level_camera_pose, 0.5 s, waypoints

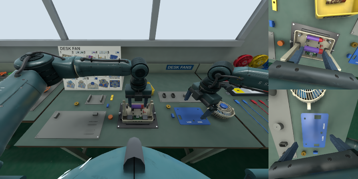R 310 375 283, 0 100 0, 23 0 -97, 110. L 18 365 290, 1 100 0, 100 -1 0, 64. Base. Head 0 42. Camera 448, 0 67 74, 100 0 0
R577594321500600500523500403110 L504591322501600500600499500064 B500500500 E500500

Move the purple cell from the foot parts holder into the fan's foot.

R580598319501600499500499400110 L504591322500600500600500500053
